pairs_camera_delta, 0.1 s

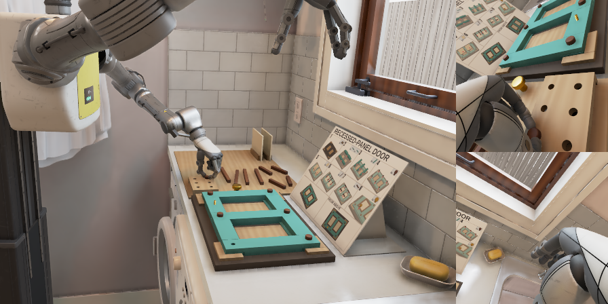R 154 -200 818, -5 96 28, 100 6 -3, 104, tips 9 -10 133, 25 112 135, 7 113 135, -11 113 131. L -73 94 1536, -4 96 28, -83 -19 52, 4, tips 17 -34 122, 19 -63 123, 7 -47 73, -11 -44 66. Base. Camera 560, 5 -96 -28

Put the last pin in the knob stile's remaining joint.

R: position x=+0 y=+0 z=+0 | L: position x=+0 y=-13 z=-4 rotation rx=+0.0 ry=-0.1 rz=+0.1 grip=-4 thumb thumb_x=+0 thumb_y=-5 thumb_z=-1 index index_x=+1 index_y=+4 index_z=-1 middle middle_x=+0 middle_y=+0 middle_z=-3 ring ring_x=+0 ring_y=-1 ring_z=-2 | base forward=+0 left=+0 turn_left=+0.0
